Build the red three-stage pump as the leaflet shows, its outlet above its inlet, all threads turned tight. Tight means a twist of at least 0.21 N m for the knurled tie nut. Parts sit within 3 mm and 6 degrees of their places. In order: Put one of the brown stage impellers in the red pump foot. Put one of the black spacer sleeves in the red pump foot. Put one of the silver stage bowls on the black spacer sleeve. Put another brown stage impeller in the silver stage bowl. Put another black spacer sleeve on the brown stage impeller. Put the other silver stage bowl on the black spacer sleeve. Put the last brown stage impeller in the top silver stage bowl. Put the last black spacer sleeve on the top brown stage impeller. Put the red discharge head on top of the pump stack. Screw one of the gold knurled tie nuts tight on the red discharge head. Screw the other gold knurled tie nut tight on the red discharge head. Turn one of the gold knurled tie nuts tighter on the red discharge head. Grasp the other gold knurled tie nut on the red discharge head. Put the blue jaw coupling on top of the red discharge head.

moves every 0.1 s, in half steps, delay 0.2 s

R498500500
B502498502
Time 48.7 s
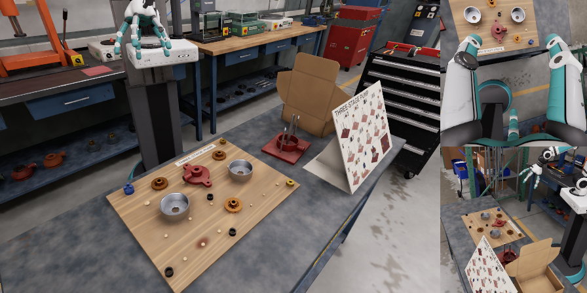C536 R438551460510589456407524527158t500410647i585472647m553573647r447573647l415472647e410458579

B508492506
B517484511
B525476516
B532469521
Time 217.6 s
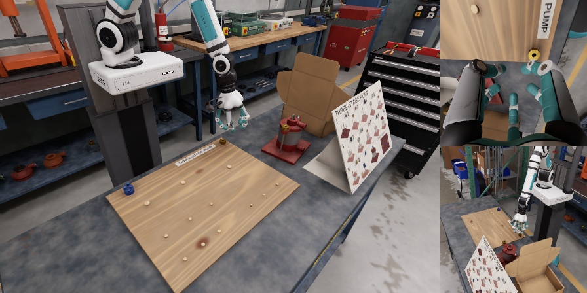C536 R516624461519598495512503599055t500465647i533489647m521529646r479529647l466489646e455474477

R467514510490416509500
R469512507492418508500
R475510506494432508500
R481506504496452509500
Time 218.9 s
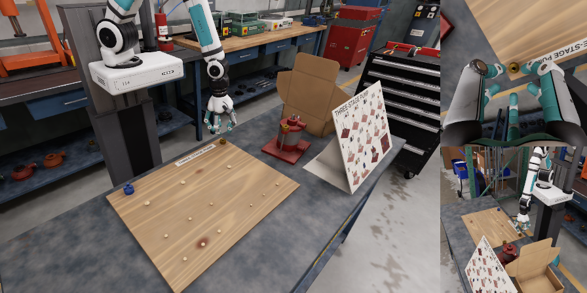C536 R504630464508600498419507558055t500465647i533489647m521529646r479529647l466489646e456475477

R505554495502502508500t500505500i495502500m497496500r503496500l504501500
R502546498501502504500t500505500i495502500m497496500r503496500l504501500
R498530500500500502500t500505500i495502500m497496500r503496500l504501500
R496514501t500505500i495502500m497496500r503496500l504501500
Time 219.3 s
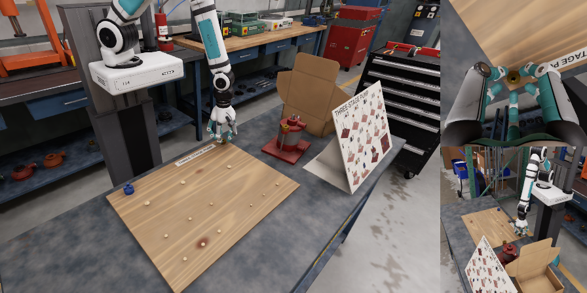C536 R506641463501600500419501559042t500472647i528491647m518524647r483524647l471491646e466484474

Rt500505500i495502500m497496500r503496500l504501500
Rt500505500i495502500m497496500r503496500l504501500
Rt500505500i494501500m497496500r503495500l504501500
Rt500505500i494501500m497496500r503495500l504502500
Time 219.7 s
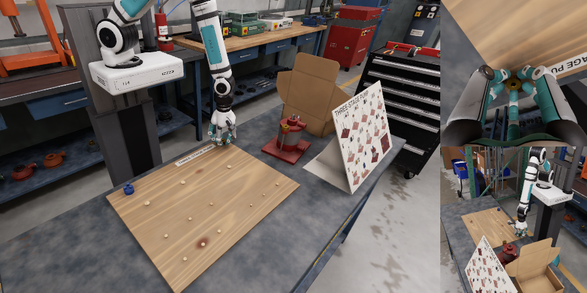C536 R506644463500600500419500559030t500478647i522493647m514520647r486519647l476492646e469487473

Rt500501500i498500500m497496500r501499500l504502501
Rt500500499i499500499m499499500l505502500
Rl505501500
Rt500506497i492503496m496494497r505493496l505502497
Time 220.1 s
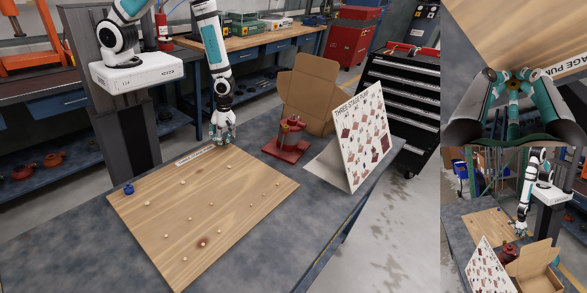C536 R506644463500600500419500559025t500480648i519494648m512516647r487517648l480494647e469487473

Rt500513495i483505492m490487492r510486492l513504493
Rt500515493i480506489m488484489r512483489l517506489
hold
R498494500
